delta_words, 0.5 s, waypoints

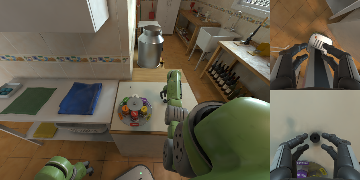R 268 697 537, 0 100 0, 53 0 -85, 37, tips 18 -26 146, 18 26 146, -18 26 146, -18 -26 146. L -264 678 25, 0 100 0, 67 0 74, 40, tips 18 28 147, 18 -28 146, -18 -28 146, -18 28 147. Base. Camera 754, 0 74 68, 100 0 0

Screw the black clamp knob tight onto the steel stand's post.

R right 1 down 25 near 1 tipaway 0 close 15t500508500i500492500m500491500r500508500 L right 0 tipaway 0 close 1i500500500m500500500r500500500 B500500500
